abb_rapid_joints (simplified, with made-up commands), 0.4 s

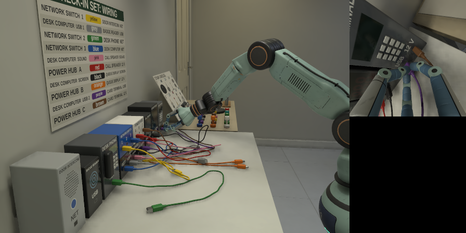R joints 39 40 84 104 38 57, 641 -364 36, 86 0 -51, -51 -2 -86, 5, tips 0 -3 144, 13 6 146, -14 5 146. Torso joints 115. Base. Camera 354 903 381, 18 -96 -22, -98 -19 -1
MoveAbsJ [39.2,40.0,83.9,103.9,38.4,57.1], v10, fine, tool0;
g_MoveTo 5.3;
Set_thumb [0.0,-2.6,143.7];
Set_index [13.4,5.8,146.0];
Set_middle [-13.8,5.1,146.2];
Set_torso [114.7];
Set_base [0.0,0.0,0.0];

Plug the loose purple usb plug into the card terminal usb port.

MoveAbsJ [38.8,40.8,82.5,103.4,38.0,58.0], v20, fine, tool0;
g_MoveTo 0.0;
Set_thumb [0.0,4.4,139.7];
Set_index [-4.4,-2.0,136.7];
Set_middle [4.2,-1.9,137.2];
Set_base [0.2,0.0,0.0];
